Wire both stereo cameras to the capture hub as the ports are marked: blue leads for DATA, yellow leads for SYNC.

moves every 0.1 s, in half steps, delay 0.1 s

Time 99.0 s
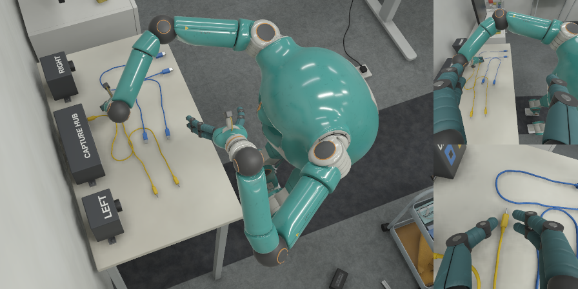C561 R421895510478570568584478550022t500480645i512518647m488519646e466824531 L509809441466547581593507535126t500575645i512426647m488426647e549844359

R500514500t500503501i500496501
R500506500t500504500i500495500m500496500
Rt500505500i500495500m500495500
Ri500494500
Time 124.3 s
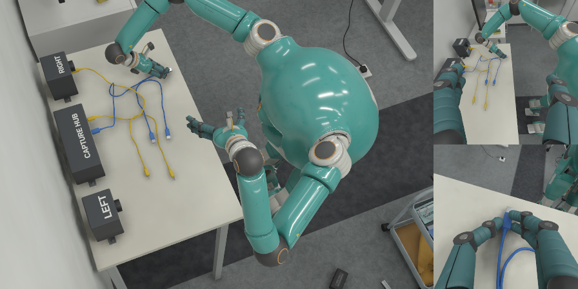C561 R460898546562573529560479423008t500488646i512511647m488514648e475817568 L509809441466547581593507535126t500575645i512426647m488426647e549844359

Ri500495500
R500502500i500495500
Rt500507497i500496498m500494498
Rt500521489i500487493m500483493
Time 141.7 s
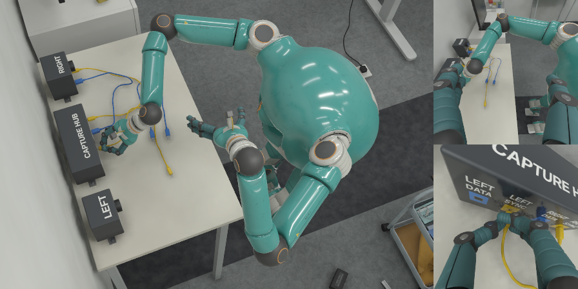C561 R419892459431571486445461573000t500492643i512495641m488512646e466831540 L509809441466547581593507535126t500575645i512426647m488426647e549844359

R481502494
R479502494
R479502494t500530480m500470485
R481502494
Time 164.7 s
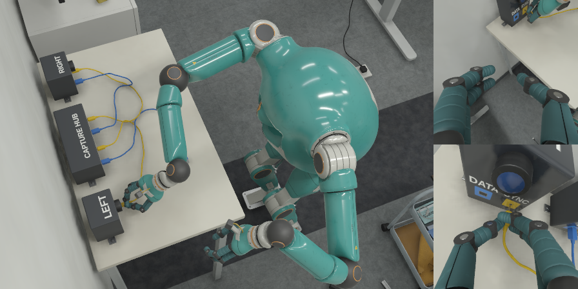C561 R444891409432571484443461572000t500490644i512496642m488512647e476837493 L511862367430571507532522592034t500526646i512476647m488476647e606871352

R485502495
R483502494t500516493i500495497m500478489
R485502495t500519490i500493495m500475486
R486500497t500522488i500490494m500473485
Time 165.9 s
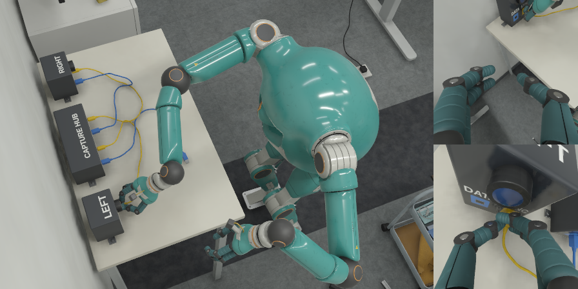C561 R440892408432572484442462572000t500492643i512493640m488512646e477837491 L512862368429570507532522592034t500526646i512476647m488476647e606871352

R488500499
R494500503
hold
R494502501
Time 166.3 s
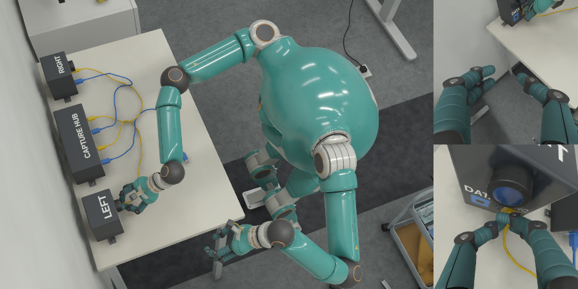C561 R440892408432571484443462572000t500493643i512494640m488512647e477837491 L512862367430571507532522592034t500526646i512476647m488476647e606871352

hold
Rt500529480m500467482
hold
R496500502
R498500504t500523486i500490493m500474487
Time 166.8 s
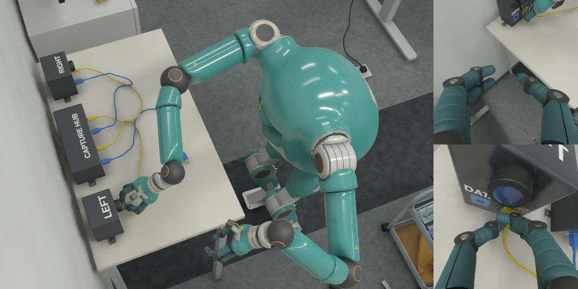C561 R440892408432571484443462572000t500493643i512494640m488513647e477837491 L512862367430571507532522592034t500526646i512476647m488476647e606871352

Rt500508496i500496498m500491497
R497500506t500499500i500501500m500501500
R497500506t500498500i500502500m500502500
R497500506t500498500i500503500m500503500
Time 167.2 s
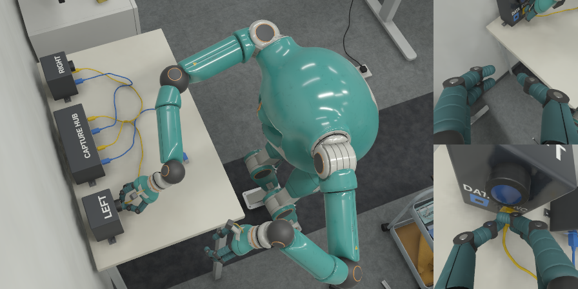C561 R440892408432571484443462572000t500490644i512495641m488513648e477837492 L512862367430571507532522592034t500526646i512476647m488476647e606871352

R497498506t500497499i500504500m500504499
R499496506t500489501i500519504m500508499
R509482509t500487501i500521505m500506499
R524466514t500490502i500517505m500502500
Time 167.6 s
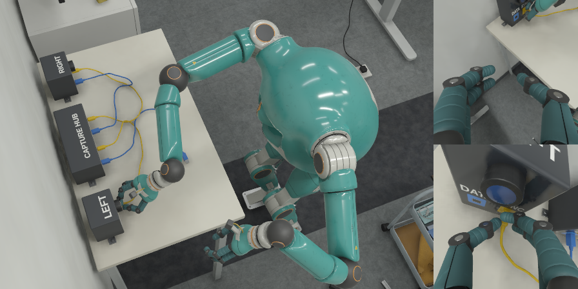C561 R440891409432571484443461573012t500482644i512504643m488519647e476837493 L511862367430571507532522592034t500526646i512476647m488476647e606871352

R540452522500492500500t500491501i500515503m500505500
R550450533500482498500t500497500i500511501
R549464545498468496500t500499500i500508501
R546484556497454494500
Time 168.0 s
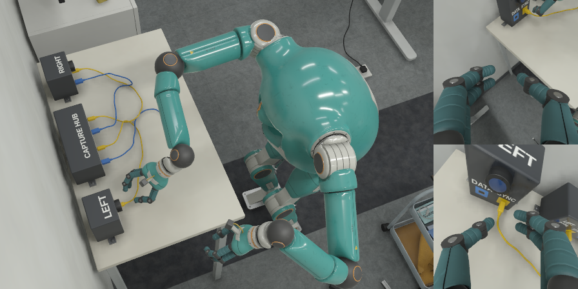C561 R449881415434571477436462567033t500473645i512522646m488524647e473830500 L512862367429571508532522592034t500526646i512476647m488476647e606871352

R544496560497448494500
R544496560495446494500
R542498560495446492500
R542500560497446492500
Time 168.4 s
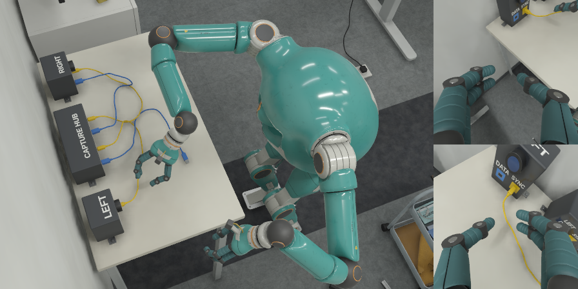C561 R459879428450572452414467538034t500474645i512524647m488525647e466828524 L511862367429570508532522592034t500526646i512476647m488476647e606871352

R540502558497446494500
R540504556497446494500
R540508558497446494500
R540514556499446494500
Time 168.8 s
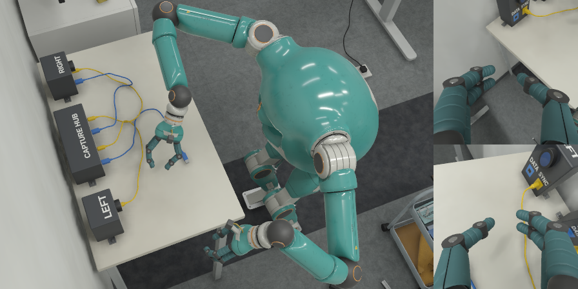C561 R468880440477573435404471501034t500474645i512524647m488525647e467826549 L511862367429570508532522592034t500526646i512476647m488476647e606871352

R538518554499448492500
R535520551499450494500
R533524549501452494500
R533526549501450494500e514528537
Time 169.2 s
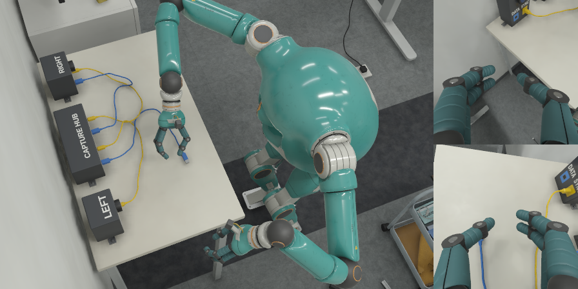C561 R477884452507573432410475465034t500474645i512524647m488525647e472824565 L511862367429571507532522592034t500526646i512476647m488476647e606871352

R531524543502456496500
R526518534500466496500
R516510516500480498500
R507502505500492500500
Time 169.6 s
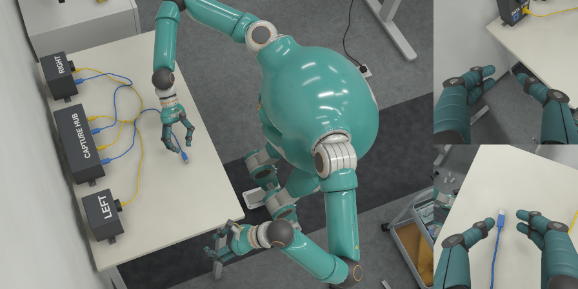C561 R484888461529572437423479440034t500474645i512524647m488525647e475830571 L511862368430571507532522592034t500526646i512476647m488476647e606871353

hold
hold
R503518492502498500500t500501500i500498500m500498500
R507534485t500504500i500495500m500495500
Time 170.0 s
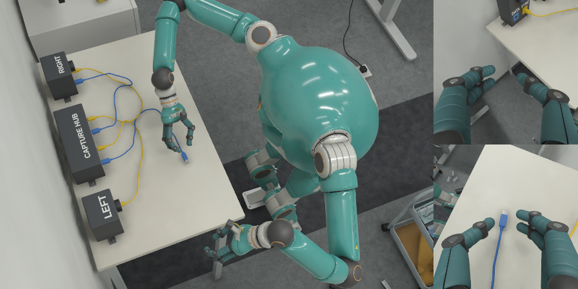C561 R484888461530572438424478439034t500474645i512524647m488525647e475830571 L511862367430571507532522592034t500526646i512476647m488476647e606871352

R505536487502498500500i500495500
R502532496t500504500i500495500m500495500
R500528500t500504500i500494500m500495500
R502522500t500504500i500495500m500495500
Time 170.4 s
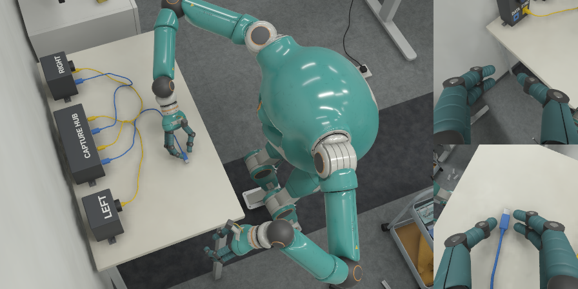C561 R485896459531573439425480437024t500478645i512519647m488520647e473834568 L511862367430571507532522592034t500526646i512476647m488476647e606871352

R500514500t500504500i500494500m500495500
Rt500504500i500494500m500495500
R498504500t500504500i500494500m500495500
R500504500t500504501i500494500m500494500
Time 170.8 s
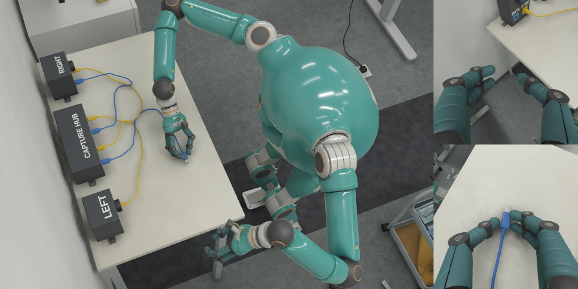C561 R485898459531573439425479437014t500483645i512512647m488515647e473836568 L512862367430571507532522592034t500526646i512476647m488476647e606871352

Rt500504501i500494500
Rt500505500i500494500m500494500
R502504502t500507497i500495497m500494497
Rt500520489i500486492m500482492
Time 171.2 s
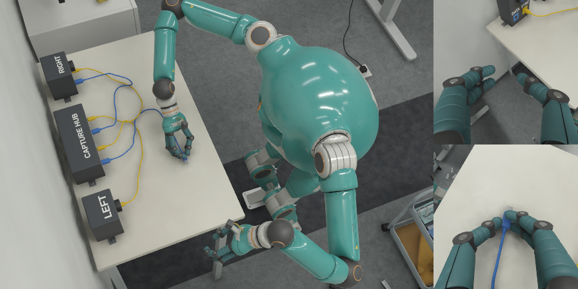C561 R485898459530573438425479438006t500487646i512506647m488513648e473836568 L511862367430571507532522592034t500526646i512476647m488476647e606871352

Rt500530480i500478486m500472485
Rt500532478i500478487m500467482
Rt500529480m500467481
Rt500528482i500485491m500466481
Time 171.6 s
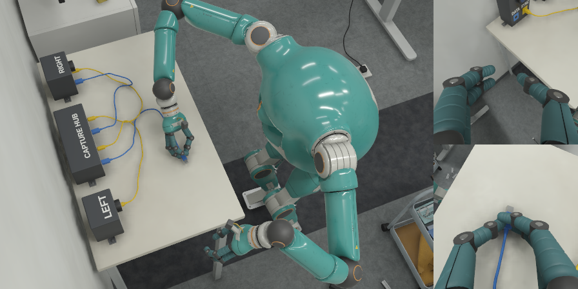C561 R485898459530573439425479438000t500492643i512495641m488514647e473836568 L512862367430571507532522592034t500526646i512476647m488476647e606871352

R502500500
R502482500500506500500t500527483
R500462496500514502500
R492452481498526504500t500523487i500490494m500469484e500458498
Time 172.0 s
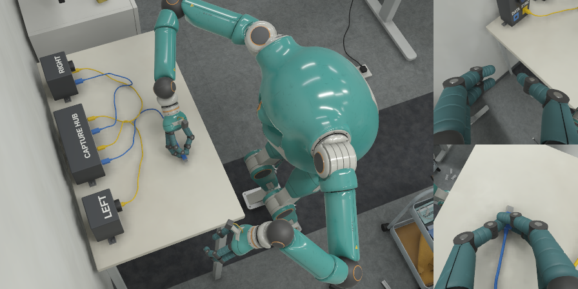C561 R485896459528573438423479440000t500492643i512495641m488514647e473835568 L511862367430571507532522592034t500526646i512476647m488476647e606871352

R482456464498538504500t500518491i500494496m500473487
R477470448500542504500t500512495i500498499m500478490
R474482438500544504500t500510496i500499500m500480491e479510448
R469492431499550506500e475532432
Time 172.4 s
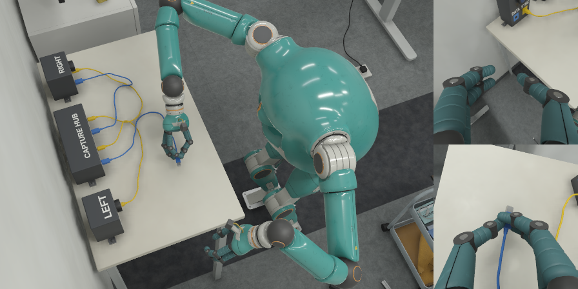C561 R481888450507574433410475463000t500491644i512496642m488514647e471827564 L512862367430571507532522592034t500526646i512476647m488476647e606871352

R462492425499554506500t500515492i500495497m500478489
R460490422499556508500t500519490i500492495m500475488
R460490420499558508500t500522488i500490494m500473486
R462492421501558508500t500525485i500488492m500470483
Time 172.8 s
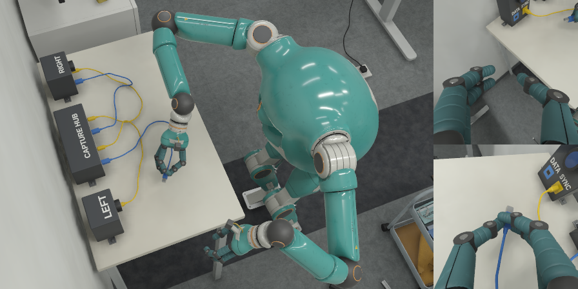C561 R472886433477573436405470501000t500490644i512496641m488514647e466834546 L511862367430571507532522592034t500526646i512476647m488476647e606871352

R464496421503558508500t500528482i500486491m500467481e502500363
R464500423503556506500t500529481i500486490m500466480e514492364
R462500423503556508500i500486491m500465480
R462504425505558508500t500528482
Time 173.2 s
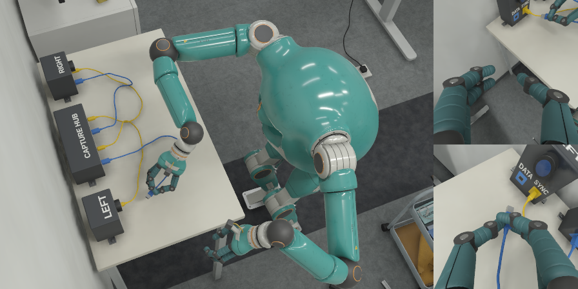C561 R463885416448572454415466540000t500492643i512494641m488514647e467836518 L511862367430571507532522592034t500526646i512476647m488476647e606871352

R464506427505556506500
R465510433505550506500
R464518447504538504500
R466526465502522502500
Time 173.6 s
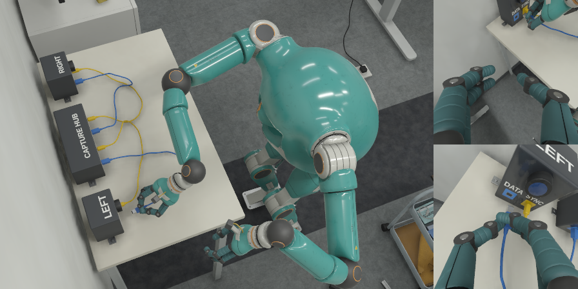C561 R456887401432571480439460568000t500492643i512494641m488514647e478838489 L511862367430571507532522592034t500526646i512476647m488476647e606871352

R470530481500508502500
R479526492
Rt500525485i500488492m500466481
Rt500520489i500492495m500470484
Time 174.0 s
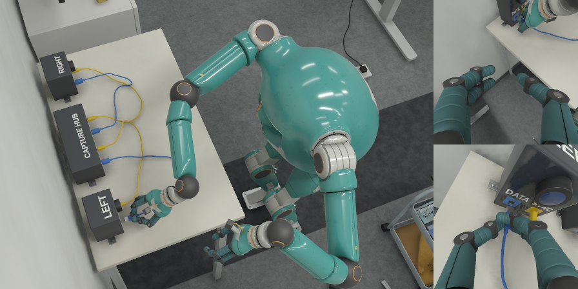C561 R450892398430570485444459572000t500492643i512494641m488514647e485841481 L511862367430571507532522592034t500526646i512476647m488476647e606871352

Rt500515493i500496498m500475487
Rt500509497i500501500m500478490
R496502500502502500500t500510496
R492502499504504498500i500499499m500479490
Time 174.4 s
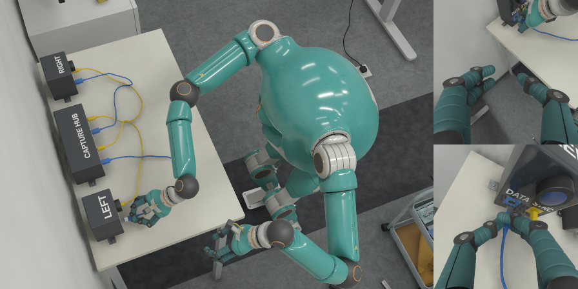C561 R450892398430570485444459572000t500490645i512496642m488513647e485841481 L511862367430571507532522592034t500526646i512476647m488476647e606871352

R492500497504504498500
R491500495
R489500495502500500500
R487500495
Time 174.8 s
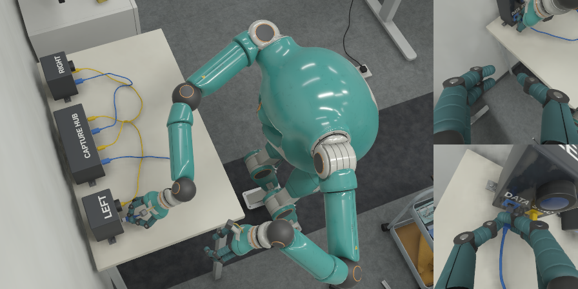C561 R448892397431571488445458572000t500490645i512496641m488513647e487841479 L511862367430571507532522592034t500526646i512476647m488476647e606871352

R487500495502502500500
R483502494504504502500t500514493i500497498m500478489
R481502494t500514494
R479502496502500504500t500518492i500494497m500476488
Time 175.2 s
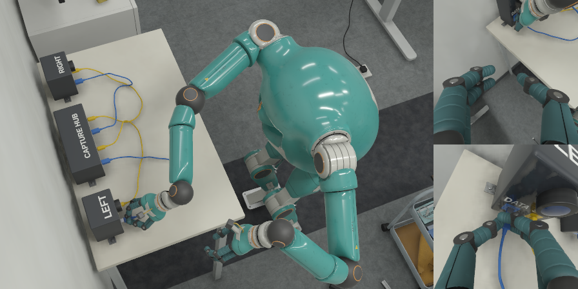C561 R447893396431572491446457572000t500490644i512496641m488513647e490841476 L512862368429571507532522592034t500526646i512476647m488476647e606871352

R480502498t500521489i500492495m500473486
R482502498t500524487i500489494m500471484
R480502498500502502500t500527484i500488492m500468482
R480504498t500529482i500486491m500466480
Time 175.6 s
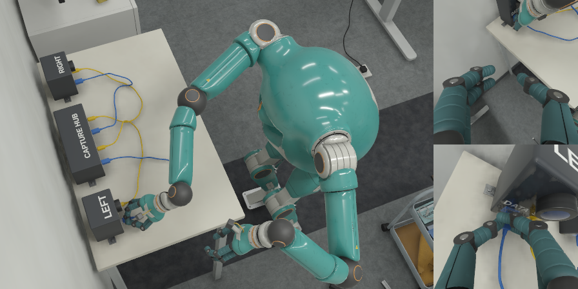C561 R446892395430571492446456572000t500490644i512494641m488513646e491841475 L512862368429570507532522592034t500526646i512476647m488476647e606871352

R478504498
R476504498t500531478m500469484
R476502498500500502500
R476502498
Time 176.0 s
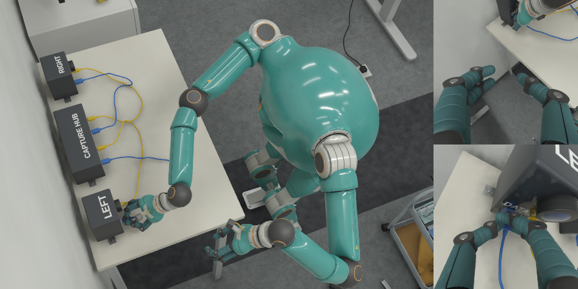C561 R445892395430571492447456572000t500491643i512493640m488513647e492842474 L512862368429570507532522592034t500526646i512476647m488476647e606871352

R488504499
R492502503500500502500
R494502505
hold
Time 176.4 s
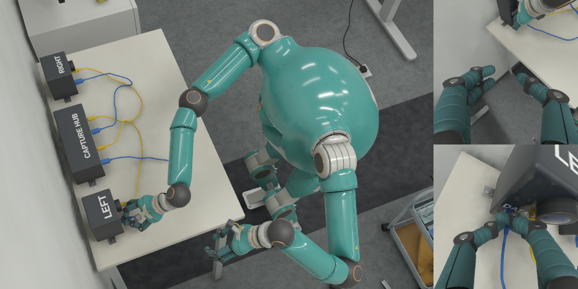C561 R445892395430571493447455572000t500492643i512493640m488514647e492841474 L512862367429571507532522592034t500526646i512476647m488476647e606871352

hold
hold
R496504504
R499504506t500523486i500490494m500475488
Rt500508496i500497498m500491497
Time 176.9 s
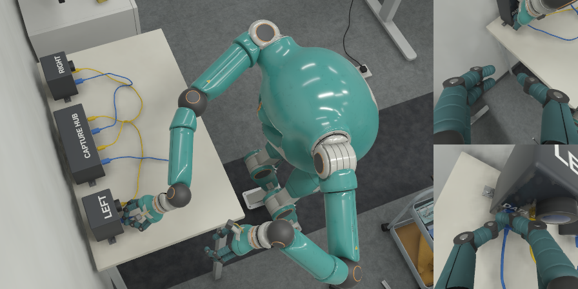C561 R445893395430571492447455572000t500492643i512493640m488514647e492841474 L512862367430571507532522592034t500526646i512476647m488476647e606871352

R497502506t500499500i500501500m500501500
R495502509t500498500i500502500m500502500
R495502509t500498500i500503500m500503500
R495500509t500497500i500505501m500504500
